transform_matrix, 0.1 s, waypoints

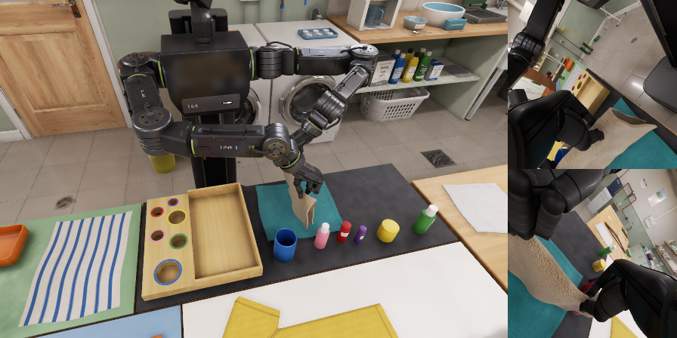R 513 214 138, 21 -2 -98, 9 100 0, 2, tips 13 22 104, 15 35 102, 5 38 53, -8 36 47, -18 35 43. L 379 209 138, 21 -2 -98, 8 100 0, 0, tips 13 -25 104, 15 -38 104, 5 -38 52, -9 -36 47, -18 -35 43. Base. Camera 974 -54 715, -71 18 -69, 23 97 2
right matrix: -0.974 0.088 0.209 0.513 0.086 0.996 -0.020 0.214 -0.210 -0.001 -0.978 0.138; gripper: 0.002; thumb: 0.013 0.022 0.104; index: 0.015 0.035 0.102; middle: 0.005 0.038 0.053; ring: -0.008 0.036 0.047; little: -0.018 0.035 0.043
left matrix: -0.975 0.085 0.206 0.379 0.083 0.996 -0.019 0.209 -0.207 -0.001 -0.978 0.138; gripper: 0.000; thumb: 0.013 -0.025 0.104; index: 0.015 -0.038 0.104; middle: 0.005 -0.038 0.052; ring: -0.009 -0.036 0.047; little: -0.018 -0.035 0.043
base: 0.000 0.000 0.000

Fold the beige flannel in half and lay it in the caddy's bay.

right matrix: -0.973 0.091 0.212 0.513 0.089 0.996 -0.018 0.212 -0.213 0.001 -0.977 0.138; gripper: 0.000; thumb: 0.019 0.066 0.080; index: 0.023 0.004 0.075; ring: -0.009 0.035 0.047
left matrix: -0.975 0.085 0.207 0.379 0.084 0.996 -0.016 0.206 -0.207 0.002 -0.978 0.139; thumb: 0.019 -0.067 0.080; index: 0.024 -0.004 0.075; middle: 0.005 -0.037 0.053; little: -0.018 -0.034 0.043
